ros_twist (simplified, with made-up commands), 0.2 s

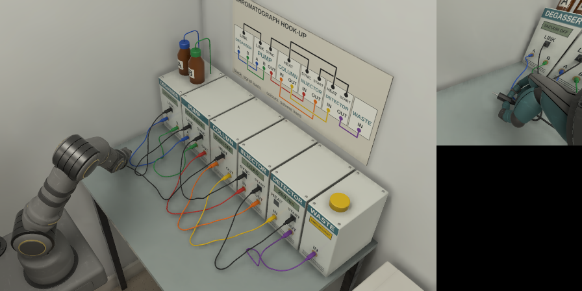R 409 254 35, -15 44 -89, 94 34 1, 3, tips 15 28 90, 15 49 92, 6 37 55. Base. Camera 20 -854 1163, 44 59 -68, 79 -61 -1

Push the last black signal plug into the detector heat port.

twist: {linear: {x: 0.027, y: -0.069, z: 0.089}, angular: {x: -0.36, y: -0.48, z: -0.13}}
gripper: {position: 0.000}
thumb: {thumb_x: 0.000, thumb_y: 0.005, thumb_z: -0.002}
index: {index_x: 0.000, index_y: -0.005, index_z: -0.002}
middle: {middle_x: 0.000, middle_y: 0.005, middle_z: -0.011}
cmd_vel: {linear: {x: 0.000, y: 0.000}, angular: {z: 0.00}}
